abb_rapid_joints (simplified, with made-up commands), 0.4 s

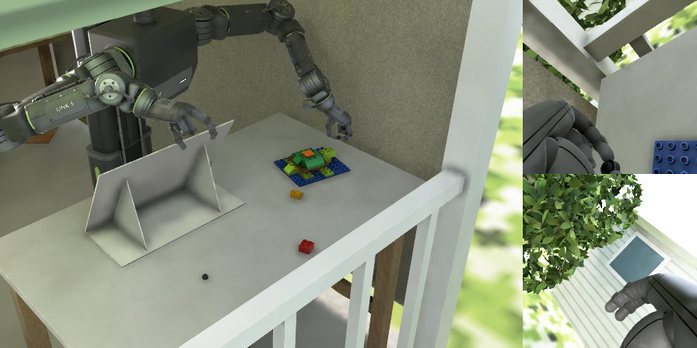R joints 126 98 -103 128 78 -48 23, 467 -341 415, 48 13 -87, 84 22 50, 69, tips 13 -1 104, 20 80 105, 5 80 105, -8 34 55, -18 33 50. L joints 79 71 -108 110 34 -48 77, 508 340 89, 3 0 -100, -98 -19 -3, 5, tips 15 -26 91, 15 -49 92, 6 -37 57, -8 -35 50, -18 -34 46. Torso joints 763. Base. Camera 1178 -1262 1077, -43 72 -55, 86 51 0
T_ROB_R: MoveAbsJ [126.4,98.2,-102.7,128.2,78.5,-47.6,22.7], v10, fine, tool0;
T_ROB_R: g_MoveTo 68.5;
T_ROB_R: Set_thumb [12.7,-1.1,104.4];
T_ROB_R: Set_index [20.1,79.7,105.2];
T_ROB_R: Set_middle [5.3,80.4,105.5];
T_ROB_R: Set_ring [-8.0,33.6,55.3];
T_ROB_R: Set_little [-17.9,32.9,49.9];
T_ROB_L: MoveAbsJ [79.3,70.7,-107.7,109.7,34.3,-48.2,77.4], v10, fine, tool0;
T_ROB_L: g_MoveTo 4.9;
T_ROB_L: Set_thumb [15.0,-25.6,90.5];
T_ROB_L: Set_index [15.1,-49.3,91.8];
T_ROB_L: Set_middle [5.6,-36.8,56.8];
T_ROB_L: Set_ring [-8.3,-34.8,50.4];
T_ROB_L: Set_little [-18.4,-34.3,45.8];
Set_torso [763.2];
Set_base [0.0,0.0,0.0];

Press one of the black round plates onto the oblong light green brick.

T_ROB_R: MoveAbsJ [126.5,98.3,-102.6,128.3,78.6,-47.8,22.6], v10, fine, tool0;
T_ROB_R: g_MoveTo 68.8;
T_ROB_R: Set_thumb [12.6,-1.0,104.4];
T_ROB_R: Set_middle [5.3,80.7,105.6];
T_ROB_R: Set_ring [-8.0,33.5,55.3];
T_ROB_R: Set_little [-17.7,32.9,50.0];
T_ROB_L: MoveAbsJ [77.1,56.7,-109.2,83.5,44.1,-36.3,68.9], v300, fine, tool0;
T_ROB_L: g_MoveTo 0.0;
T_ROB_L: Set_thumb [15.2,-28.5,89.5];
T_ROB_L: Set_index [15.9,-45.7,89.9];
T_ROB_L: Set_middle [5.6,-36.9,57.0];
T_ROB_L: Set_little [-18.2,-34.4,45.9];
Set_base [-0.1,0.0,0.0];
